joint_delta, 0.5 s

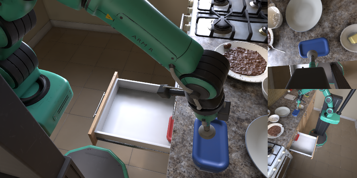R joints 95 27 7 91 18 43 -10, 70 -531 559, 19 -23 -95, -97 9 -22, 40. Torso joints 756. Camera -236 -421 1061, 63 19 -76, 24 -97 -4

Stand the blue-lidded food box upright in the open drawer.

R489562513459509464497500
